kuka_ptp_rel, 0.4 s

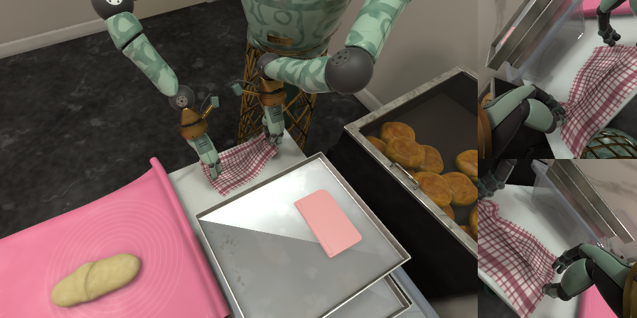R joints 84 32 43 100 20 21 -104, 368 -97 744, -6 -6 -100, 68 73 -8, 31, tips 12 17 105, 18 61 106, 3 61 105. L joints 75 -5 51 112 56 87 -7, 235 20 756, -17 -15 -97, -72 -66 23, 0, tips 13 -36 103, 18 -47 105, 3 -46 104. Torso joints 693. Camera 682 93 1355, -50 -18 -85, -32 95 -1

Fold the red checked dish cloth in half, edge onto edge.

R: PTP_REL {A1 -9.26, A2 3.93, A3 8.04, A4 -3.85, A5 -11.35, A6 -3.19, A7 -0.14}
R: GRIP(36.2)
R: SET_middle({middle_x 0.5, middle_y 1.0, middle_z 0.3})
L: PTP_REL {A1 0.04, A2 0.11, A3 -0.03, A4 0.07, A5 -0.05, A6 -0.07, A7 -0.02}
